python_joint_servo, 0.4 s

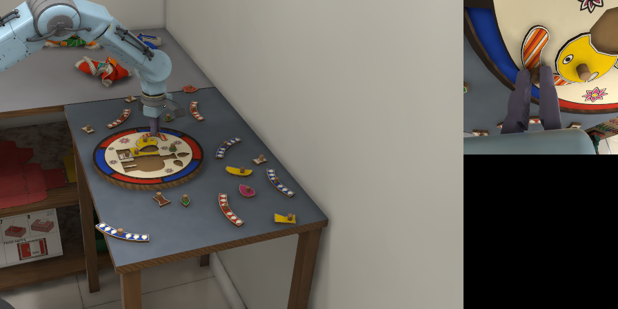R joints 6 53 21 84 -39 55 -129, 653 68 39, 1 -1 -100, -67 -74 0, 11. Torso joints 496. Base. Camera 292 -1278 831, 35 77 -53, 92 -38 6
arm.servo_j([0.104, 0.925, 0.374, 1.465, -0.674, 0.965, -2.243])
arm.gripper.move(0.011)
torso.move(0.496)
base.move(0.000, 0.000, 0.000)

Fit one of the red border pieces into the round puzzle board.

arm.gripper.move(0.026)
